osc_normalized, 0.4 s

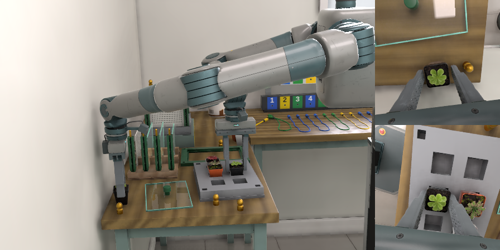R 406 68 57, 0 1 -100, 98 20 0, 48. L 756 248 48, 1 0 -100, -24 97 0, 59. Base. Camera 334 1522 586, 15 -96 -25, -99 -14 -5

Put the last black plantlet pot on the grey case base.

[0.001, -0.001, 0.012, 0.000, 0.000, 0.000, 0.07, -0.004, 0.000, 0.009, 0.000, 0.000, 0.000, 0.27, 0.000, 0.000, 0.000]
